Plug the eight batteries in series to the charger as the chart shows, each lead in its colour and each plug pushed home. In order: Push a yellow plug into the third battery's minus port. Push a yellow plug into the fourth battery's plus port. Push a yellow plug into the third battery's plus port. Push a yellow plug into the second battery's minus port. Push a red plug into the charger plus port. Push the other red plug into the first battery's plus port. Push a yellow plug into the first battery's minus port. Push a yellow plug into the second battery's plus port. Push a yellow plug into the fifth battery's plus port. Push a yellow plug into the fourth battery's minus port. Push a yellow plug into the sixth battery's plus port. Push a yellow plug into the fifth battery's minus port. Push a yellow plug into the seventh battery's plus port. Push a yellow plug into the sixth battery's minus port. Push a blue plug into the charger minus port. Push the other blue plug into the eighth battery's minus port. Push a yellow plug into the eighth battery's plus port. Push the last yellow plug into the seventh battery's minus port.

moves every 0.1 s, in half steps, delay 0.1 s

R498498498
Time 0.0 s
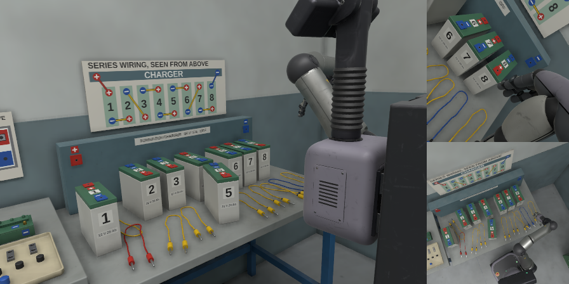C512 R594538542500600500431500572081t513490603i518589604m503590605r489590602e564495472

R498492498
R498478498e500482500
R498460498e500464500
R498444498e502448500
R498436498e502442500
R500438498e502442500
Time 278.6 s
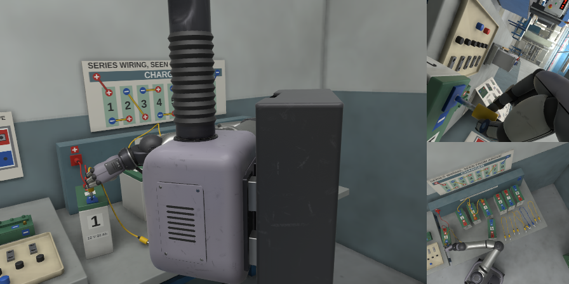C512 R411567449422549539455500411005t514525604i513549605m505538552r492537546e526539470

hold
R498502498498500498500
R498508498497500495500
R498512498496500491500
R498516498494500488500
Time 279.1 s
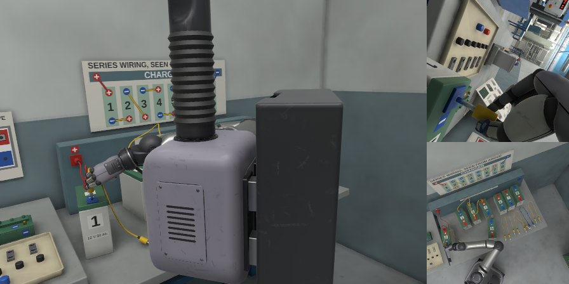C512 R411568449423551538455500411005t514525604i513549605m505538552r492537546e526539470

R498520498495500487500
R498522498495502487500
R498520500t500511497i502488496
R498514500497500495500t502514496i503486495
R498506500498500498500t502516495i503483494
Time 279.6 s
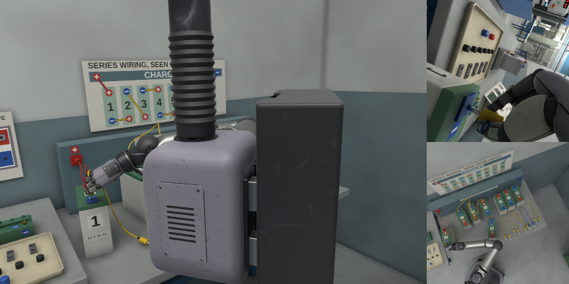C512 R411572449427558537455501411005t512525604i513549605m505538552r492537546e524538471

Rt504518494i503481492
Rt504520493i503479490
Rt504522492i503477489
hold
Rt504522491
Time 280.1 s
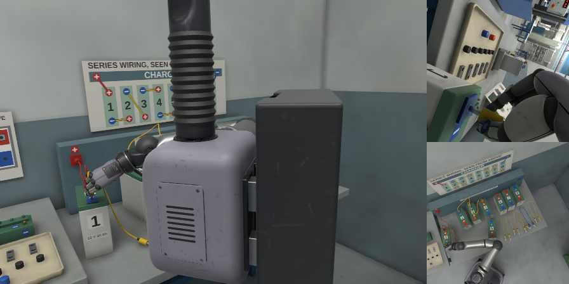C512 R411572449427558537455500411005t512526604i514548605m505538552r492537546e524538471

hold
hold
R500500500498500498500t503516495i502484493
R498496500497500493500t500505499i500495498
R498490502494500488500t500499500i500501500
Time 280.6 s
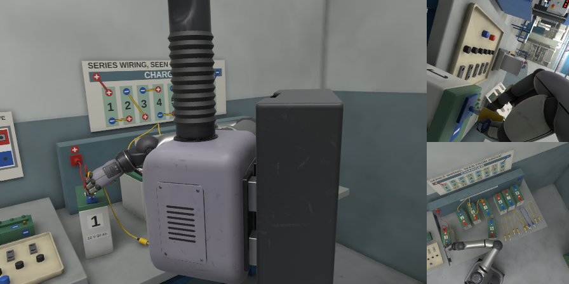C512 R411572449428559536455500411005t513526604i515549606m505538552r492537546e524538471

R498482502493500484500t500498500i500502500
R498466502491500484500t500497500i500503500
R500456500492500482500t500496500i500504500m500500501
R500462498493500486500t500495500i499508499m500499505r500499504
Rt500498500i499506499r500498506
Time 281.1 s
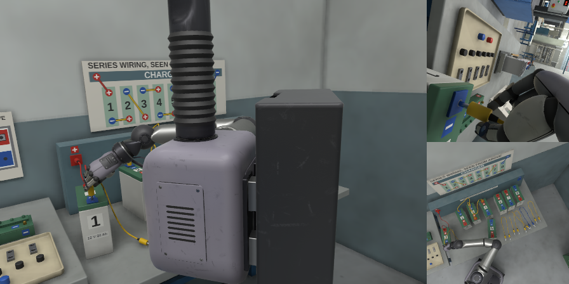C512 R411567450435568533455500411011t513522604i514553606m505538553r492537546e521538472

R498490498i499503500m500500505r500499505
Rt500501500m500500505r500499504
Rm500500505r500499504
Rm500500502
Rt500504500i500495500m500500502
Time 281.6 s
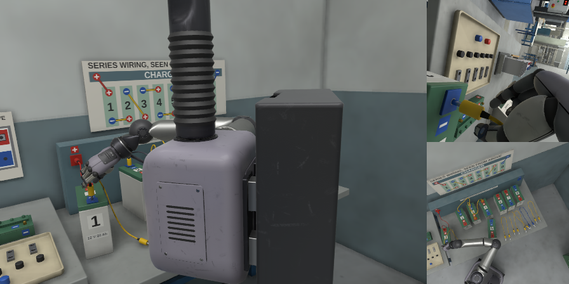C512 R411566450436570532455500411014t513521604i513558606m505537561r492534554e520537473

R498498498497500497500i500494500
R498496498495500493500t500504500i500494499
R498496500492500488500t500504500i500493499m500500501
R498496500493500486500i500494500
R498498500493500486500t499504500
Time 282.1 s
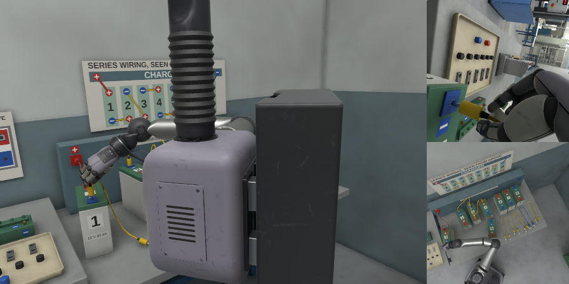C512 R411565450439574530455500411005t513526604i513550605m505536562r492534555e519537473

R498498500493500486500t499504500
R498500500494500488500t500504500
R498504500t500501500i500497499
R498510498499500496500t501505498i502492497m500500499r500500499
R498516498t501509497i502488496m500500497r500500497
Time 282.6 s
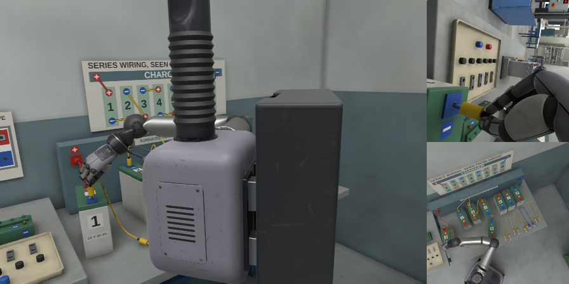C512 R411566450445579527455499411000t512530604i513547606m505536562r492534555e516536474

R498522498t501510496i502488495
R500528498m500500497
R500530498t502510497i502489496m500500497r500500498
R500532500r500500498
R500534502m500500497r500500498
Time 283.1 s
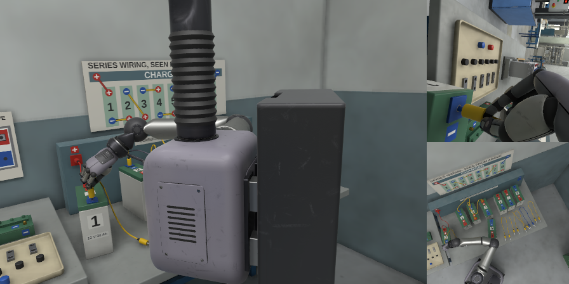C512 R411568449445579527455499411000t511530604i514545605m505537558r492534552e516537474

R498530502
R500524500i502489496m500500497r500500498
hold
hold
Rm500501498r500501498
hold
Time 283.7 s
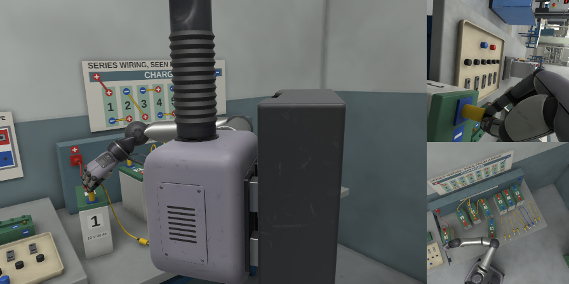C512 R411570449444578527455499411000t511530604i514544605m505537553r492535548e516537474

hold
R500508502t503508498i502492497m500500501r499500500
R502492498t502498500i500504500m500499504r500499503
R514464493t502486501i499517501m500499508r500498505
R530440486499500494500t502482501i499521500m500499505r500498506
R556444488494500480500t501484500i499519499r500500505
R579478493489500459500i499509499m500500502r500501504
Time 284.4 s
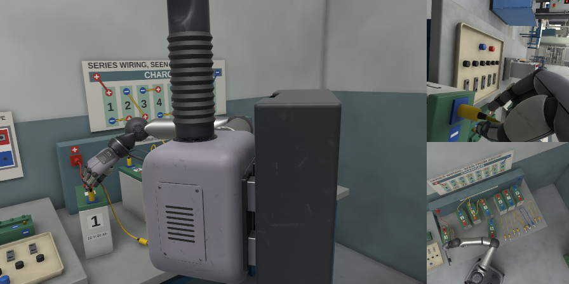C512 R413567449446580527455500411014t512520605i513558606m505536559r492533552e517537473

R593526505483500441500t500497500m500500503
R595560513479500430500t500499500
R587584522478500423500
R574594527477500421500
R561598530477500421500
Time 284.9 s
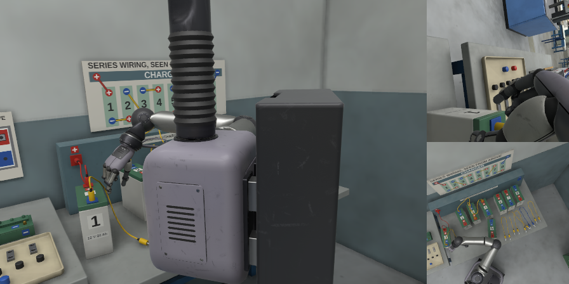C512 R431571450479596518456507411027t513512605i512567605m505536562r492534556e520537472

R552600532477500421500
R541604536479500421500
R528610537480498426500
R502614537485498441500
R476612535490500461500e393536500
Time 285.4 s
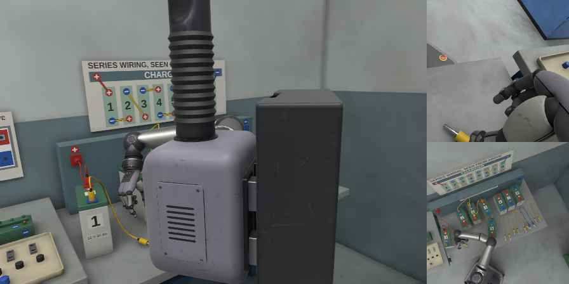C512 R443592456532595502462515409027t513512605i512567605m505536562r492534556e508537475

R467594527495500478500
R474570517
R484542507
R493520503502500500500
hold
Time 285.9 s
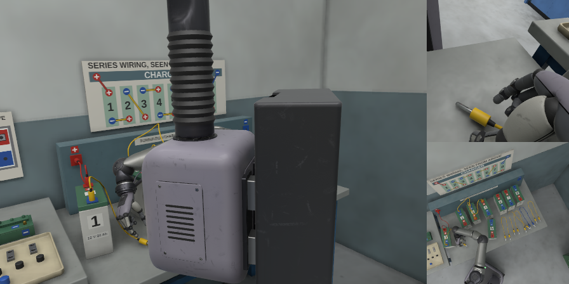C512 R439609462549587497465516408027t513512605i512567605m505536562r492534556e492543475

hold
hold
hold
R505516489502510502500t500505500i501495500
R506532481501516504500
R508538481502516502500t500505500i500495500
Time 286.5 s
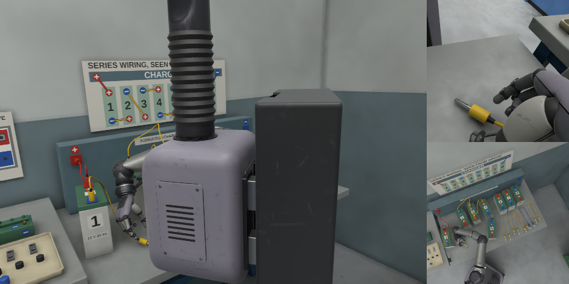C512 R439611461549587498465517408026t513512605i512566605m505536562r492534556e492543475

R505532487t500504500i500496500
R501520494t500504500i500496500
Rt500504500i500496500
Rt500504500i500496500
Rt500504500i500496500
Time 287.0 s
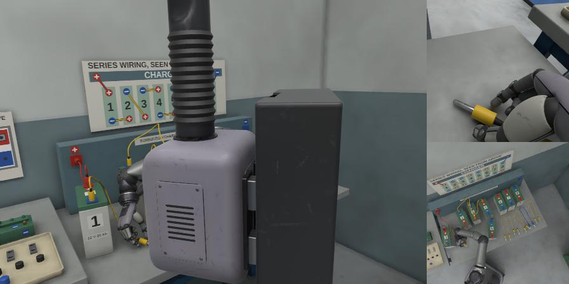C512 R440617459548588495458517411016t513519605i513559605m505536562r492534556e493544475

Rt500505500i500496500
Rt500505500i500496500
Rt500505500i500496500
R500498498t499505500i500496500
R500496498t499505500i500495500
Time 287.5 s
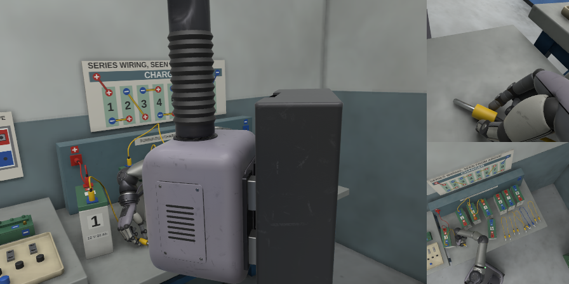C512 R440617459548588495458517411007t513526605i513553605m506536562r492534556e493544475

R500492498t500503499i500497499
R503482497t501509497i501491497m500500498r500500498
R505468497t502515494i503486494m500500497
R509440498501500504500i503486494r500500497
R510414502504500509500t502516494i503485494m500500497
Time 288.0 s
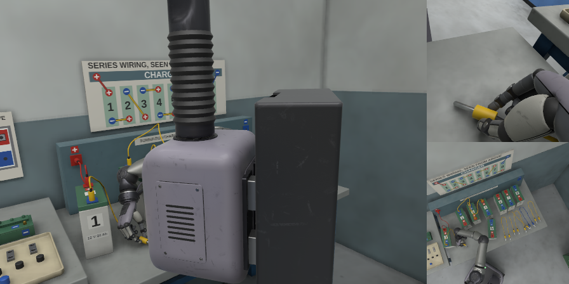C512 R440615459548588495458517411004t513528604i513551605m506537561r492534554e494544475

R512390517510502521500i502485495m500500497r500500498
R513376534517504535500t501511497i500490497r500500498
R513382552526504549500t502512496i501488496m500500497r500500498
R510392566531504560500t502514496i501486495r500500498
R508404574534504565500t502516495i502485495m500500497r500500498
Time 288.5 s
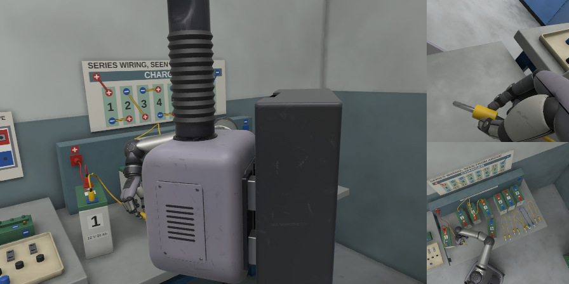C512 R442595464532595501454517413003t513528604i513551605m506537557r492534551e508538475

R507408576534504567500t502513496i502487496r500500498
R507410577534504567500t502508498i501492498m500500498r500501498
R505412577536504568500t502507498i501493498m500501499
R505414577536506568500e578508462
R505414577535506570500t501507498r500501499e573514459
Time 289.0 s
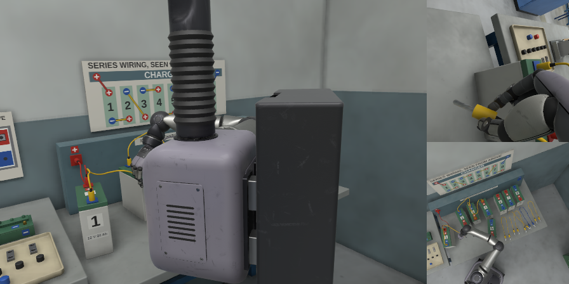C512 R442576480487596524444513418004t513528605i513551606m506537553r492535548e528538469

R505416577535506570500r500501500
R503422579536506568500
R497452575531504560500t500508497i501492497m500500501
R492490570526504549500t500507498i501493498
R490518555517502533500
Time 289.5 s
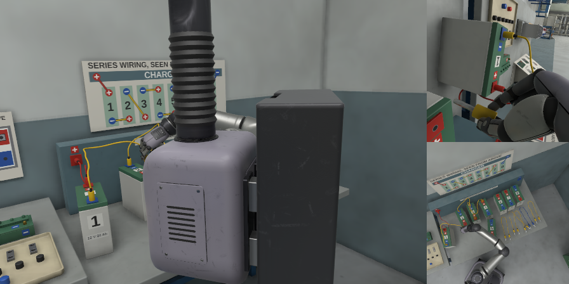C512 R441560496447572545437503422004t514528605i513551605m506538553r492536548e540542462

R490532537
R492526519
hold
hold
hold
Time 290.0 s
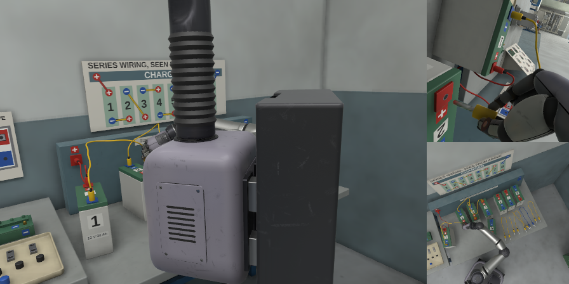C512 R439564504438560551437500423004t513528604i513552606m506538554r492536548e541545462

hold
hold
hold
hold
hold
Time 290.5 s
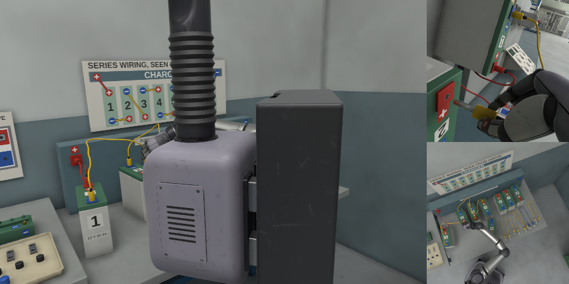C512 R439564505438560551436500423004t513528604i513552606m506538554r492536548e541545462

R498500498
R498504498495500495500
R496508499492502490500
R496514499492502490500
R496516499
R498514498497500497500
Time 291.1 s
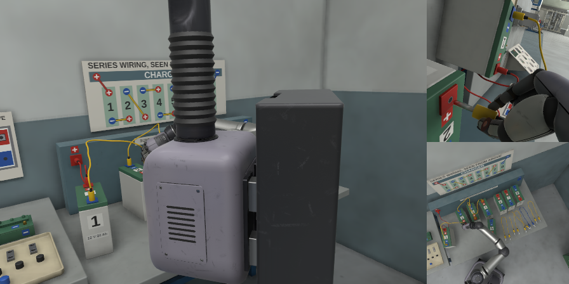C512 R439566505441564549436500423004t513528604i513552606m506538554r492536548e539544462

hold
hold
hold
hold
R500502500t501510497i502489496
R500508500i502488496m500500499r500500499
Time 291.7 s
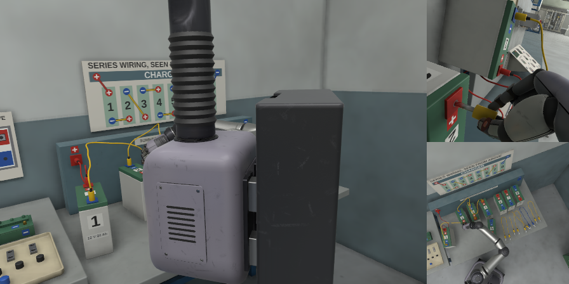C512 R439567504442565548436500423004t513528604i513552606m506538554r492536548e539544463

R500514500t501511497
R500520498
R500522498
R500524498
R500522500t502513495i502486495
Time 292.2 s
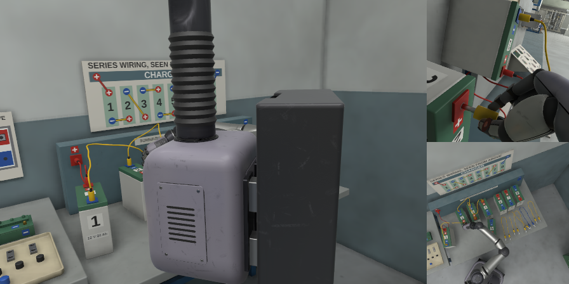C512 R439570504441565548436499423004t512528604i513551605m506538553r492536547e539544462

Rt504515494i503485494
Rt504517493i503483493
Rt505519493i503482492
Rt503515495i502486494
Rt501507498i501492497m500500501r500500501
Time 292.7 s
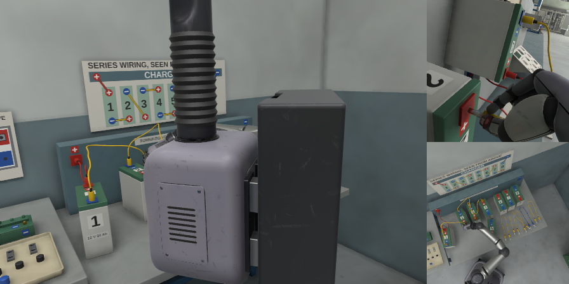C512 R440572504441565548436499423000t514533603i515547604m506537553r492536547e540545462

Rt499504499i499495498m500500502
Rt499502499i500497499m500500503r500499503
R496500501
Rm500499503r500499503
hold
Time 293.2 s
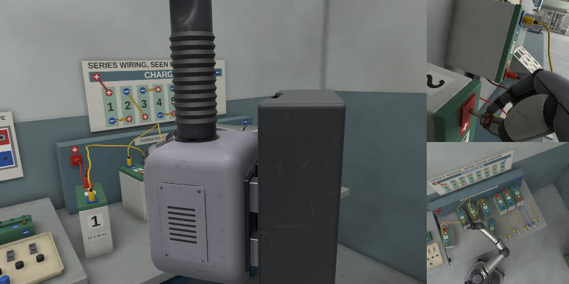C512 R440572504442565548436500423000t513532603i514548604m506537556r492535550e540545462

hold
R496500499
hold
Rm499500501
hold
Rt500502500m500500501
Rt500501500i500499500
Rt500499500i500501500m501500499
Rt500498500i500502500m500500499
Rt500497500i500503500
Rt500496500i500505500
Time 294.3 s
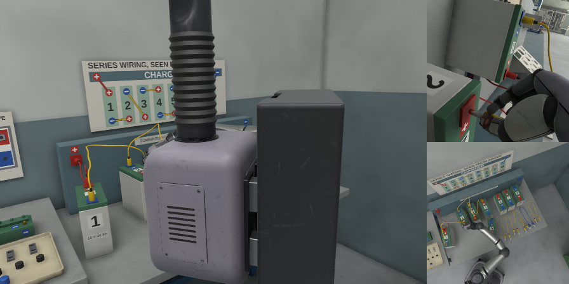C512 R440572504442565548436500423000t514531603i514548604m506536558r492535551e540545462

Rt499490501i499510501m500500502r500500501
Rt499487501i499512501r500499503
Rt499489501i499507501m500499503r500499503
R500498498t500495501m500500502r500499503
Rm500501502
